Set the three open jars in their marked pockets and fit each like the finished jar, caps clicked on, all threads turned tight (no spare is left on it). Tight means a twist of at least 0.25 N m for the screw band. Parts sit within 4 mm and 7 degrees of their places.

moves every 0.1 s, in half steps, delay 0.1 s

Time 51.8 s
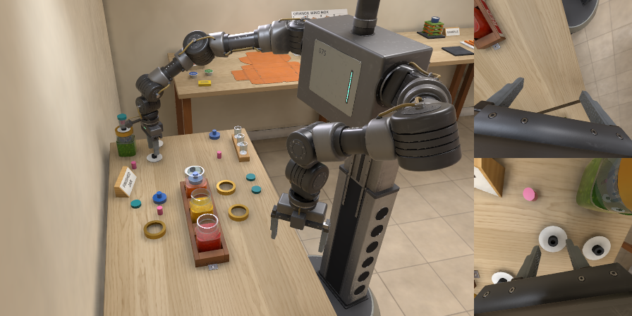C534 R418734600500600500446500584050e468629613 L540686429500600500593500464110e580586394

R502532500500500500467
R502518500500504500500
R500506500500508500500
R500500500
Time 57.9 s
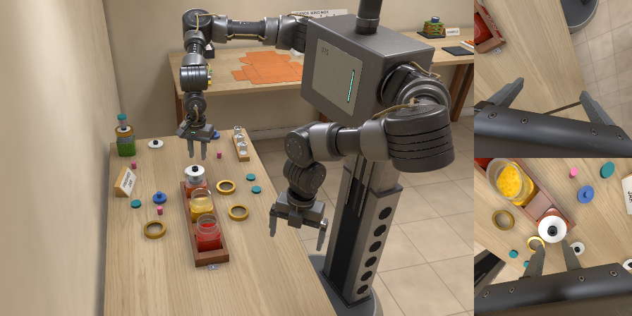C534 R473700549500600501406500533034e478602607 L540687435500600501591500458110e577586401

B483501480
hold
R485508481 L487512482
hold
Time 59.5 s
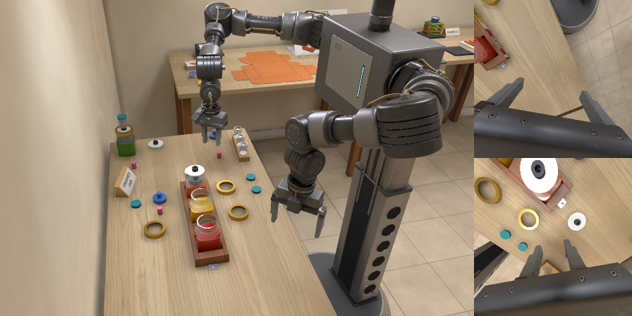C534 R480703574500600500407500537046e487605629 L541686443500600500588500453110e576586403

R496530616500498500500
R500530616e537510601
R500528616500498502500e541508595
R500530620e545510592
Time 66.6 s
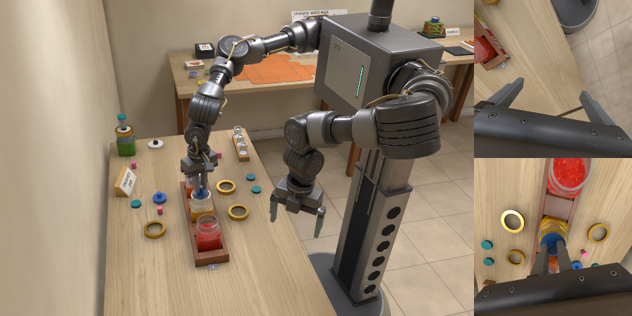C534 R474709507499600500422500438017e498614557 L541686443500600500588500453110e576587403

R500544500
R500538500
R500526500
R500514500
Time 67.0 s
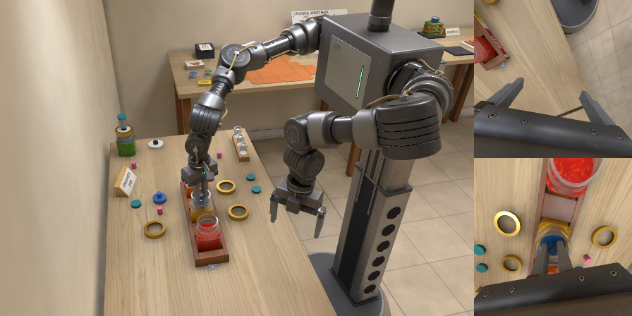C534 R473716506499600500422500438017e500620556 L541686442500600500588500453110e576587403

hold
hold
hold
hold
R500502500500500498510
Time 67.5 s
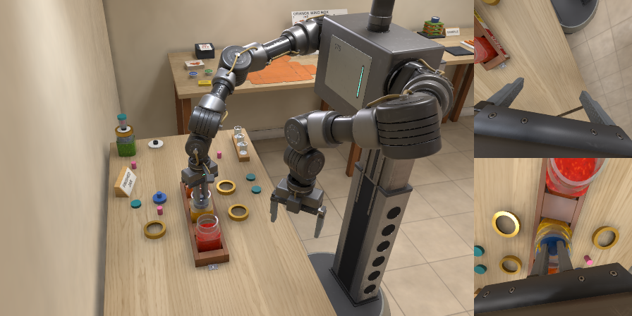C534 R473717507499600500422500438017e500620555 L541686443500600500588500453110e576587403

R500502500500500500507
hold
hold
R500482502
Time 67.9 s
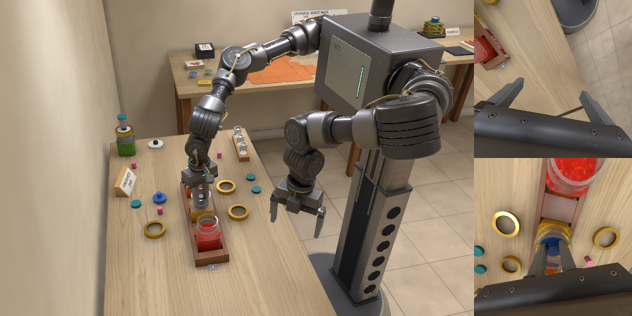C534 R474717506500600500422500437024e500620555 L541686442500600500588500453110e576587403

R500454502
R507432516500496500500
R521430541500486500500
R532450571500476500540
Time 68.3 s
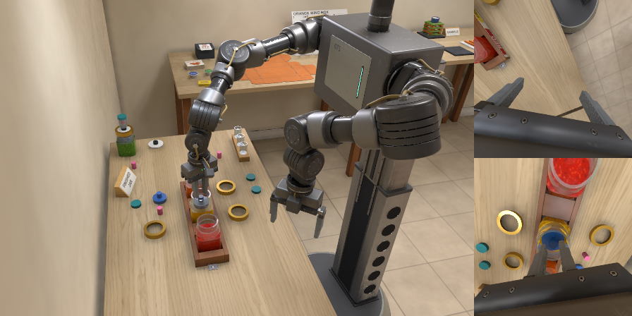C534 R474708508499600500423499436024e495612562 L541686442500600500588500453110e576587403

R539476591500470498540
R545500600500468498540
R547516600500466498540
R545532594500468498540
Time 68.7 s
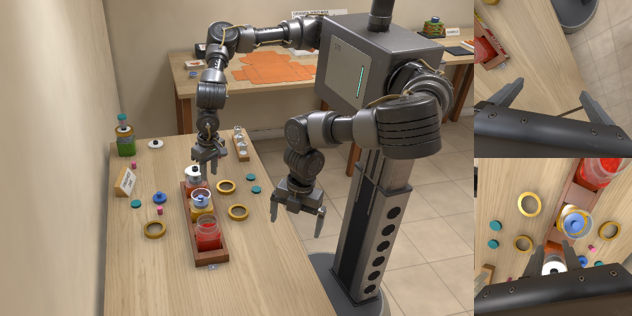C534 R482704525499600500437499422050e487606582 L541686443500600500588500453110e576587403

R539552583500470498540
R535568575502474500530
R532580571502476500500
R528576561500480500500
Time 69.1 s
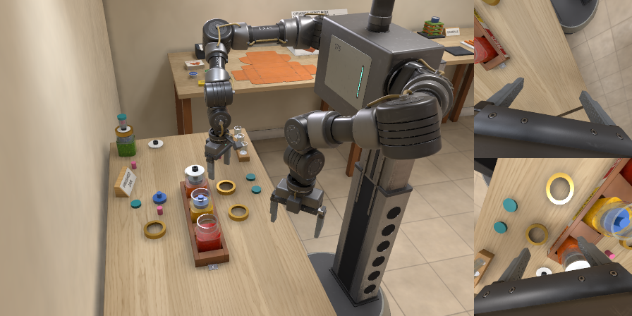C534 R490715542499600500454500411101e485613593 L541686443500600500588500453110e576587403

R522564549500484500500
R515540531500490500500
R508518514
hold
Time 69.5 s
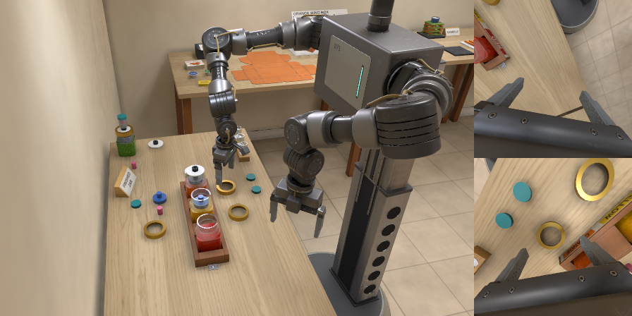C534 R493726550500600500463500407101e485619598 L541686443500600500588500453110e576587403

hold
hold
R498522500500496500500
R498544500500492500500
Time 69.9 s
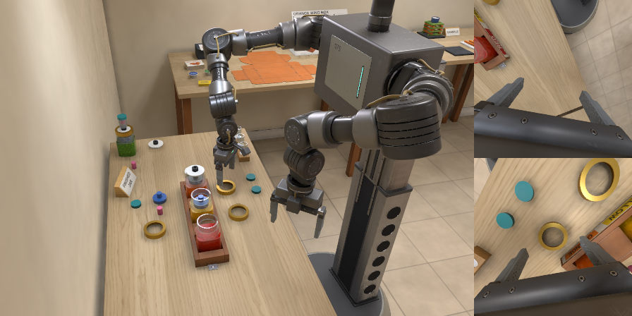C534 R493726550500600500463500407101e485620598 L541686442500600500588500453110e576587403

R500560500
R500558498500496500500
R500548500
R500534500500500500465
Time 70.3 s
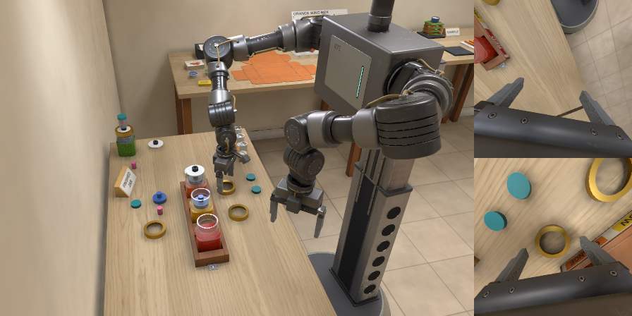C534 R493737550500600500467500406101e487628596 L541686443500600500588500453110e576587403

R500516500500504500500
R502506500498508500500
hold
R500500500500504500500
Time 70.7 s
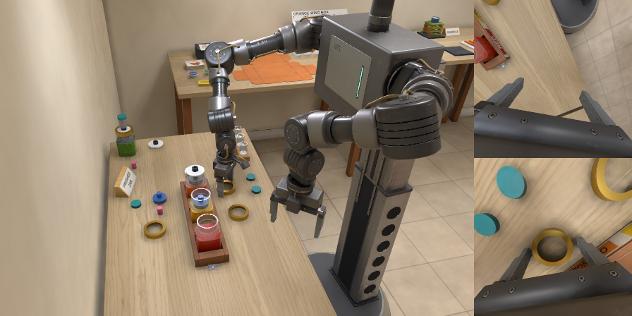C534 R493741550500600500464500407076e487630596 L541686443500600500588500453110e576587403

hold
hold
R500500500500500500492
hold
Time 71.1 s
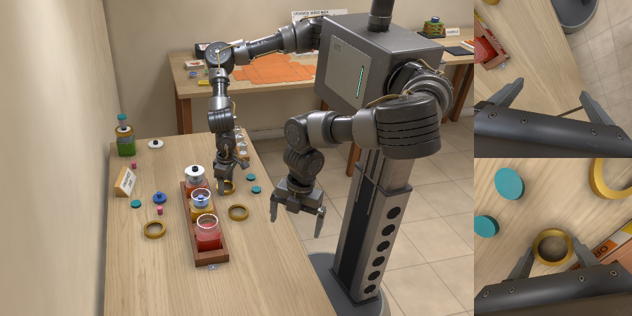C534 R493741550500600500463500407072e487630596 L541686442500600500588500453110e576587403

hold
R500468502
R500432500
R492402496500502500500
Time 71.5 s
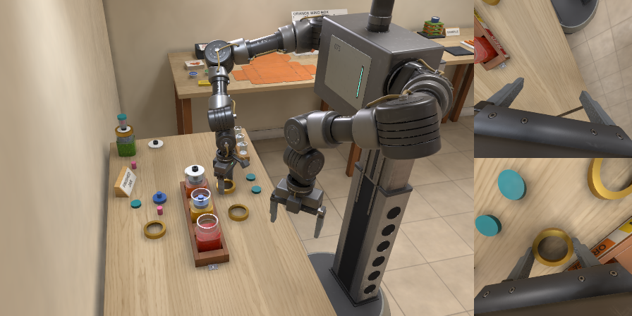C534 R493735550500600500463500407072e486626597 L541686443500600500588500453110e576587403

R486390494500506500500e488414510
R474388491500508500500
R468388487500510500500
R459394481500514500500
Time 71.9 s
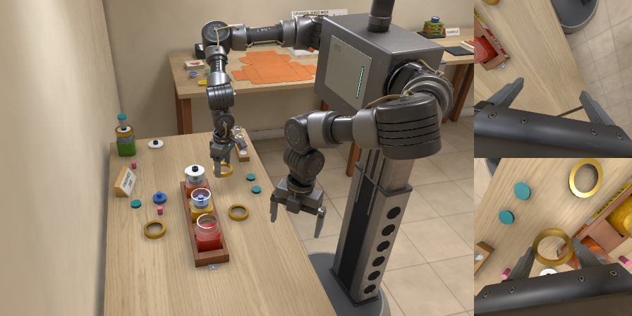C534 R489713548500600499459499409072e484610599 L541686443500600500588500453110e576587403

R447404476502518500500
R425436467502526498500
R409468461500532500500
R413490463500530500500
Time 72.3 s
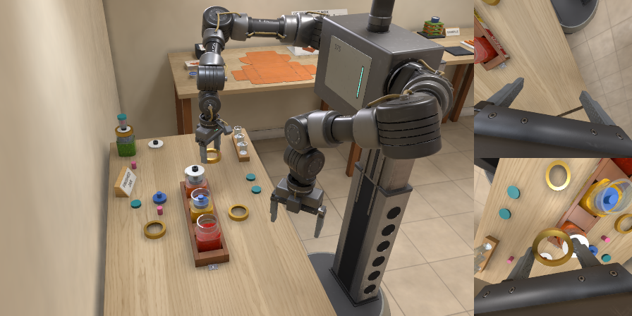C534 R476699542500600500444500417072e485601595 L541686443500600500588500453110e576587403

R431496470500522502500
R461498485500512502500
R484498493
hold
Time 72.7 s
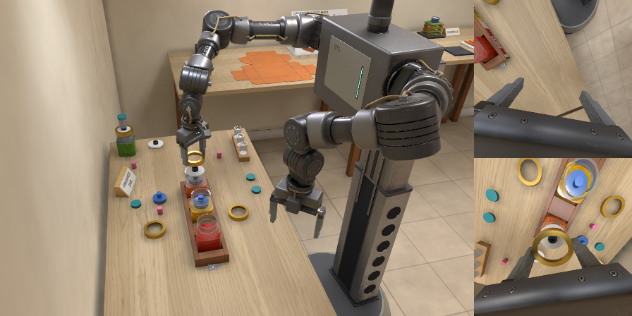C534 R466699538500600500436500423072e486602590 L541686442500600500588500453110e576587403

hold
hold
R500522500
R502542500
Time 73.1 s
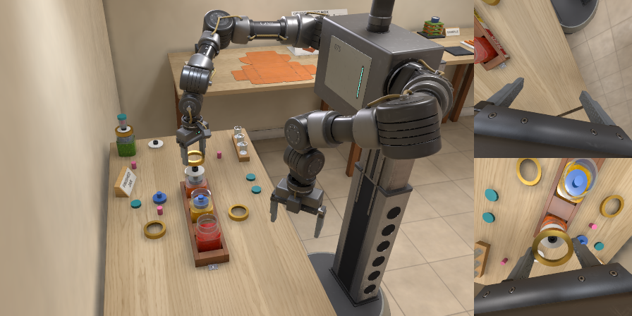C534 R466700538499600500436500423072e486603589 L541686443500600500588500453110e576587403

R504550500
R502542500500502500500
R500530502
R500520502500508500500
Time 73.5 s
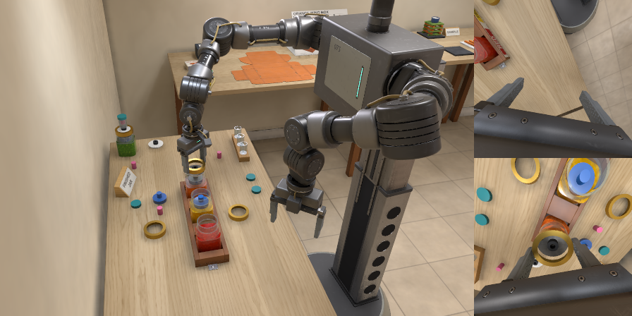C534 R466708538500600500435500424072e486609588 L541686443500600500588500453110e576587403

R500510500498542500500
R502504500498582500500
R500502502500608500500
R502502502500612500500
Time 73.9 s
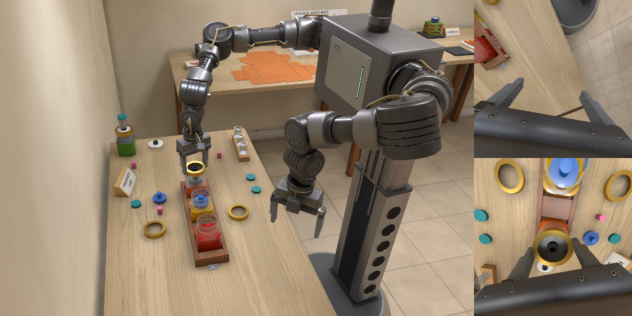C534 R466710538500600500408500460072e486613590 L541686443500600500588500453110e576587403

R502502500500612500500
R502500500500612500500e500518502
R500500500500614498500e502506502
R500502500500614500500e502504502
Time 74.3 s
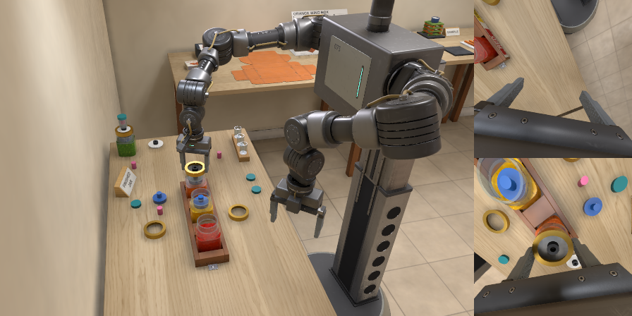C534 R467710538500600500406500535072e486617591 L541686443500600500588500453110e576586403

R502504500500614500500e500500498
R502502500500614500500e500498498
R500500500500612500500e500500498
R500502500500614500500e502502502
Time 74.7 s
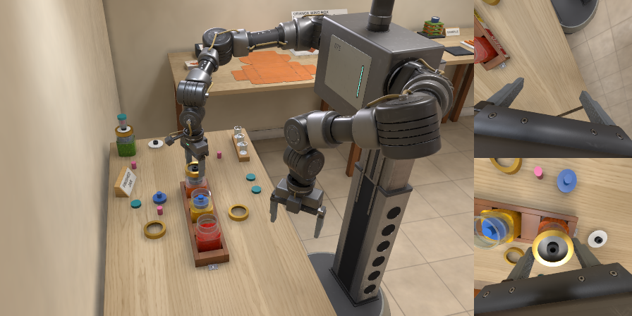C534 R467711538500600500457500590072e486617590 L541686443500600500588500453110e576586403

R500502500500614500500e502504502
R500502500500614500500e500498496
R500502500500614500500
R500500500500614500500e500500498
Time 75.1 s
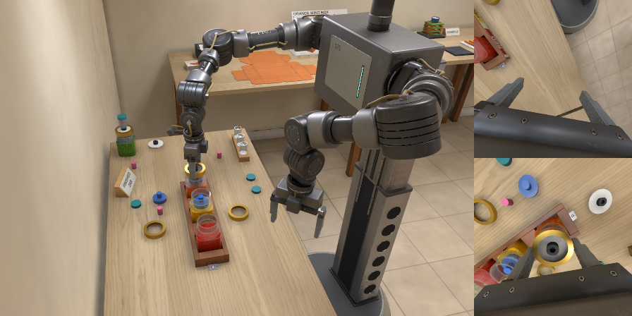C534 R467711538500600500533500594072e486618590 L541686442500600500588500453110e576587403

R500500500500612500500
R500500500500612500500e502496500
R498502502500614500500e502498502
R498502502500614500500e502496502
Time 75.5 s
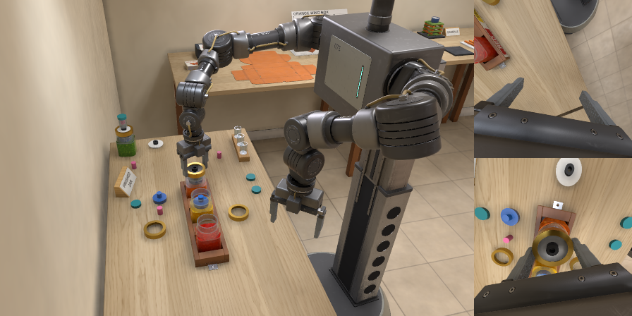C534 R467711538500600500589500545072e486618590 L541686443500600500588500453110e576586403

R500502502500614500500e502504506
R500502502500614500500e500504502
R500502502500614500500e500500500
R500502502500616500500e500502500
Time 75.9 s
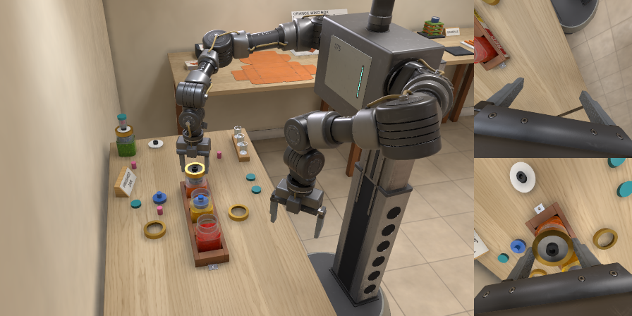C534 R466711538500600500595500470072e486618590 L541686442500600500588500453110e576587403

R500502502500614500500e500500500
R500502504500614500500e500504504
R500502504500614500500
R500502504500606500500
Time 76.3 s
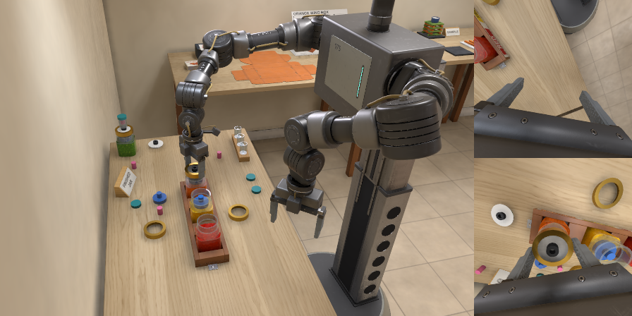C534 R466711538500600500548500412072e486619590 L541686442500600500588500453110e576587403

R500502502500572500500
R500502502500532500500
hold
hold
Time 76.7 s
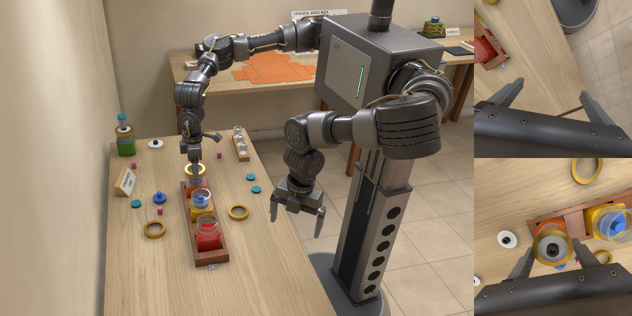C534 R466712538500600500517500402072e486622591 L541686442500600500588500453110e576587403

R502502502500500500511
hold
hold
hold
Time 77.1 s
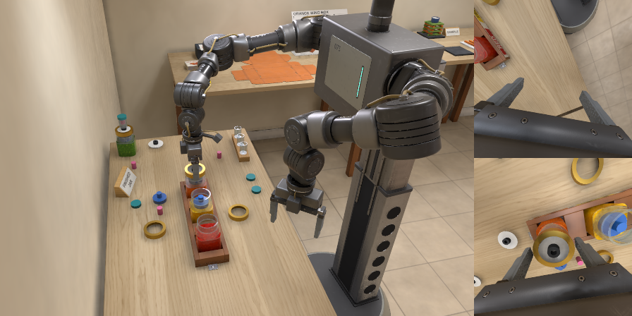C534 R466712538500600500517500401083e486622591 L541686443500600500588500453110e576587403

R500498500500492502500
R500498500500454502500e498482498
R500500500500412500500
R500500498500386500500
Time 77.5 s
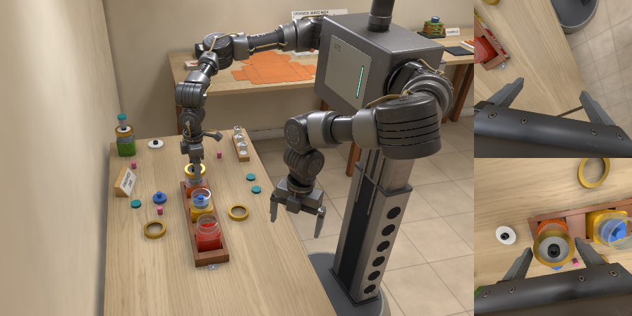C534 R466712538500600500544500410083e486619591 L541686443500600500588500453110e576586403

R500500500500378500500
R500498500500380500500e498468488
R500498500500380500500
R502500500500378500500
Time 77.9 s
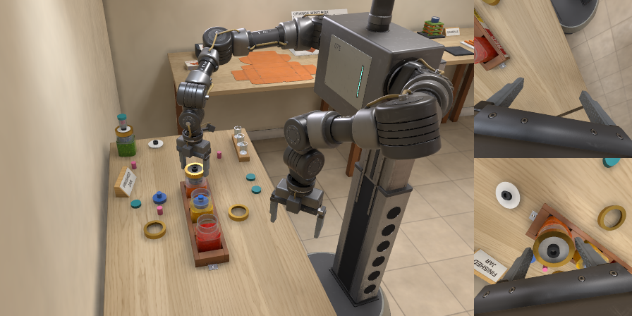C534 R466712538500600500596500471083e486614588 L541686443500600500588500453110e576586403

R502500500500378502500
R500500500500378502500e500470486
R500500500500378500500
R500498500500378500500
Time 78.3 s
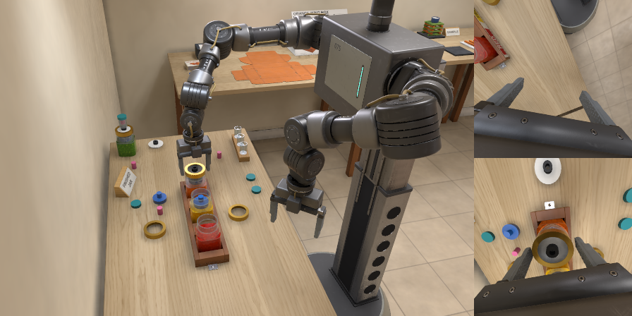C534 R466712538500600500586500551083e486608586 L541686443500600500588500453110e576587403

R502498500500378500500e500490496
R500500502500378502500e498498502
R500502502500380500500e498504502
R498500502500380500500e498500500
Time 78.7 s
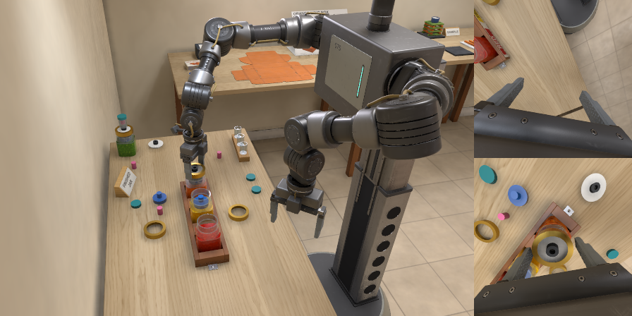C534 R467712538500600500521500598083e487607585 L541686443500600500588500453110e576586403

R500500500500378500500e500502500 Le500500502
R500498498500378502500e498498500
R502500500500378502500e498500502
R502498500500378500500e498498500
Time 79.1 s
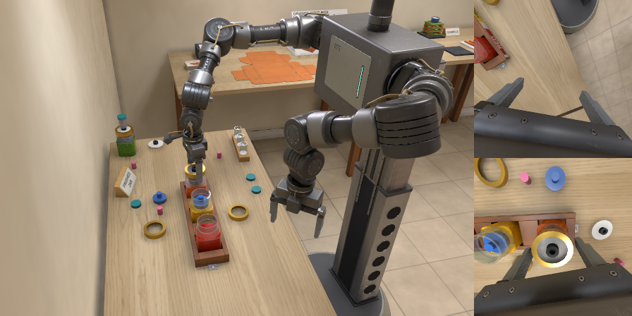C534 R466712538500600500443500582083e487607585 L541686443500600500588500453110e576586403

R502502502500378500500e498502502
R500500500500378500500e500502500
R500500500500378500500e500498498
R500500500500378500500e502498496
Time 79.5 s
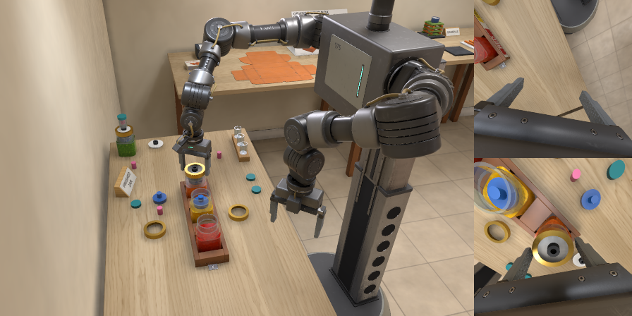C534 R467712538500600500401500513083e487607585 L541686443500600500588500453110e576586403

R500498500500380502500e498498502
R500500500500380500500e498504502
R500500500500378500500e498500500
R500500502500380500500
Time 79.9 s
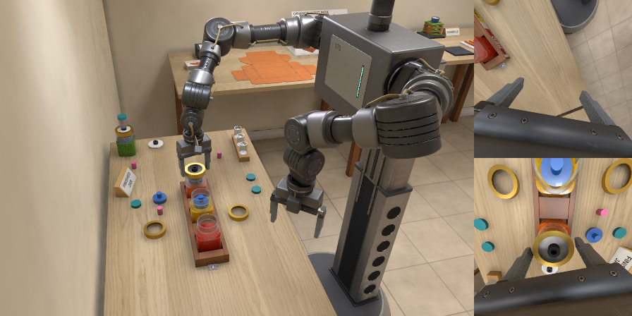C534 R467712538500600500423500436083e487607585 L541686443500600500588500453110e576586403

R500498500500386500500
R502500500500424500500
R500498498500468500500
hold
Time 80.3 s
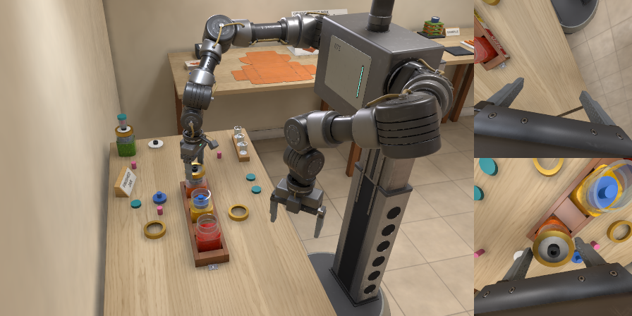C534 R467712538500600500467500406083e487604583 L541686442500600500588500453110e576586403

R500500502500500500484
hold
hold
hold
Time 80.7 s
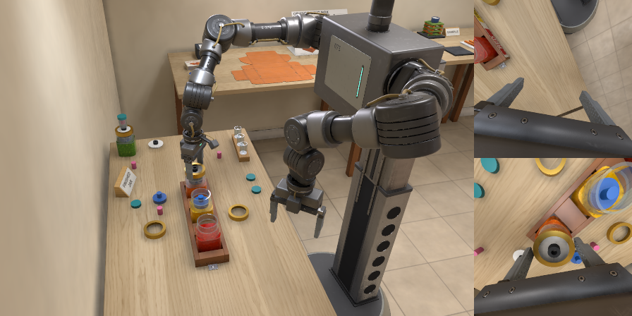C534 R466712538500600500467500405072e487604583 L541686443500600500588500453110e576586403

hold
hold
R500500500500508500492
R500500500500546500500
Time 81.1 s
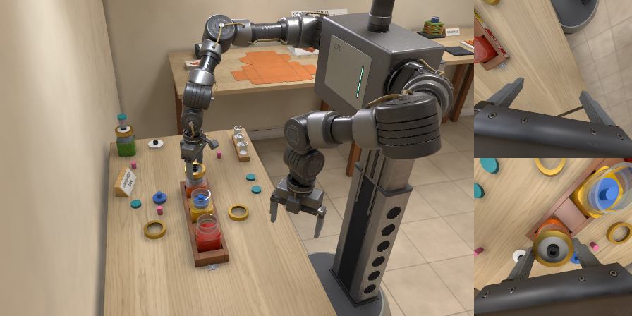C534 R467712538500600500466500406072e487604583 L541686442500600500588500453110e576586403

R500500500500588500500
R500500502498614500500
R500500502498620500500
R500500502498622500500
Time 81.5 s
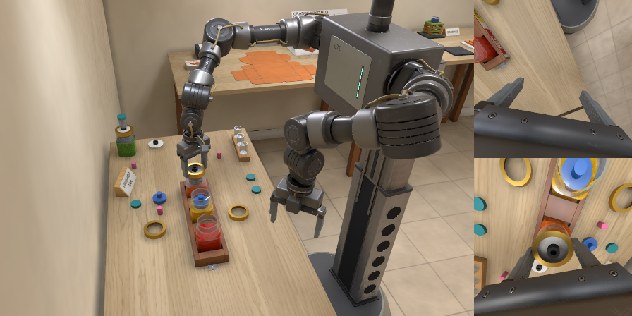C534 R467712538500600500415500448072e486609586 L541686442500600500588500453110e576586403

R500500500500622500500
R500500500500622500500
R500500500500620500500
R500500502500620500500
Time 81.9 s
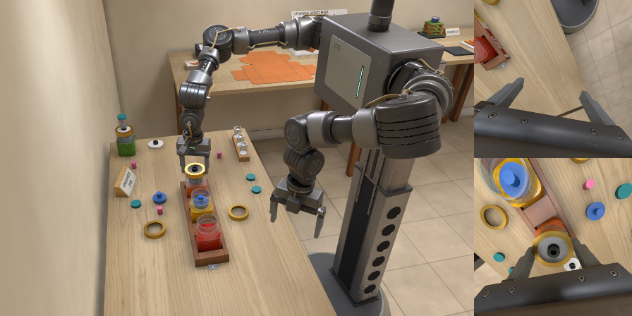C534 R467712538500600500404500527072e486615589 L541686442500600500588500453110e576586403

R500500502500622500500
R500500502500620500500e502514508
R500500502500620500500e500506502
R500500502500622500500e500496500
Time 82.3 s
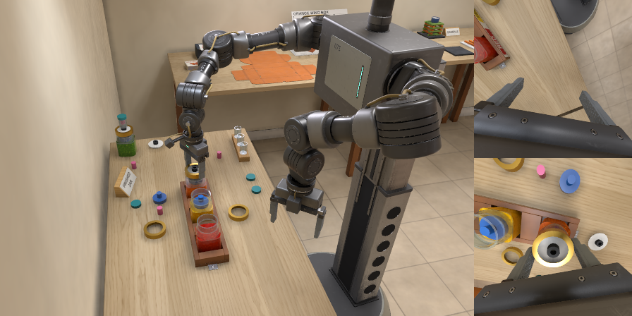C534 R467712538500600500455500589072e486619590 L541686443500600500588500453110e576586403

R500500502500620500500
R500500502500620500500e500502502
R500500502500622500500e500502502
R500500502500622500500e500494500
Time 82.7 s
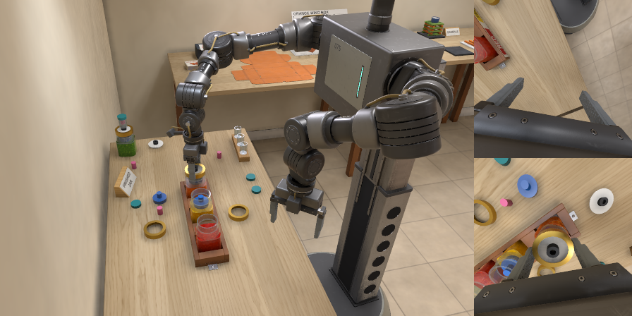C534 R467712538500600500534500594072e486619590 L541686443500600500588500453110e576586403

R500500502500622500500e500498500
R500500502500620500500e500500500
R500500502500620500500e500498500
R500500502500622500500e500500500
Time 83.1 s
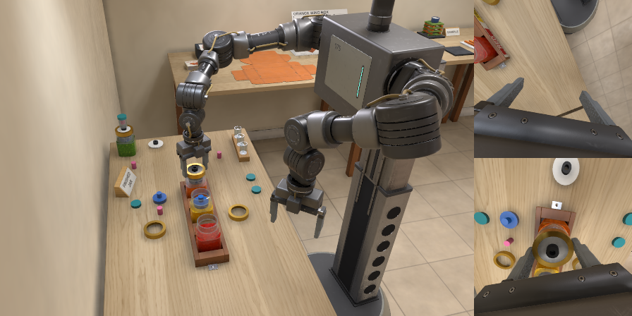C534 R467712538500600500592500539072e486619590 L541686442500600500588500453110e576586403

R500500502500622500500e500500500
R500500502500620500500
R500500502500620500500e500514500
R500500502500622500500e500508500
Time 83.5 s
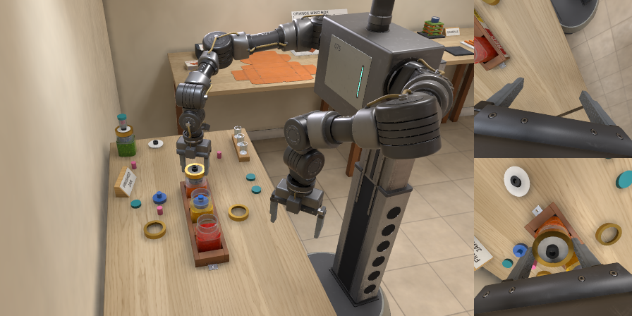C534 R467713538500600500591500459072e486621591 L541686442500600500588500453110e576586403

R500500502500622500500e500504500
R500500502500620500500e500502500
R500500502500612500500
R500500502500574500500
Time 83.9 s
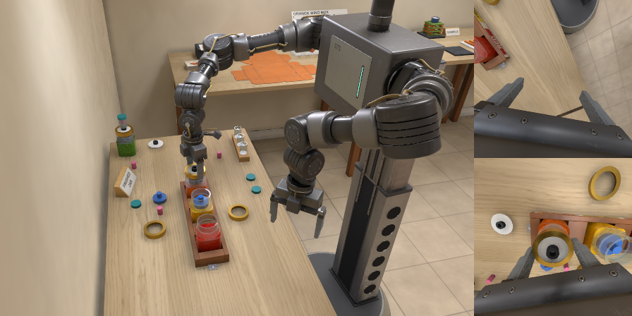C534 R467713538500600500533500406072e486622591 L541686442500600500588500453110e576586403

R500500502500534500500
hold
hold
R500500502500498500511
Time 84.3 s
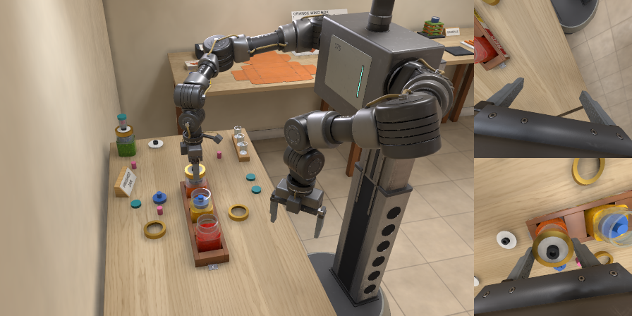C534 R467713538500600500519500402072e487623591 L541686442500600500588500453110e576586403

hold
hold
hold
R500500498500492500500
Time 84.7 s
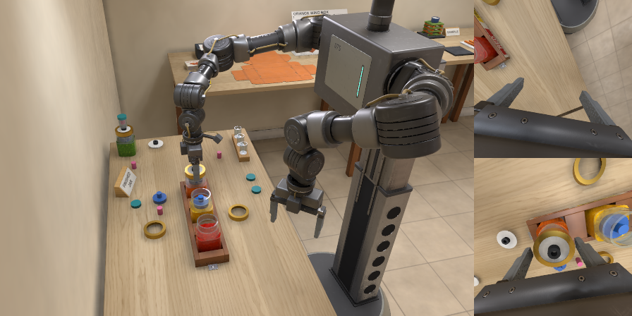C534 R466713538500600500519500402083e487623591 L541686443500600500588500453110e576586403

R500500498500456500500
R502498498500412502500e496476494
R502498500500386502500
R502498500500380500500
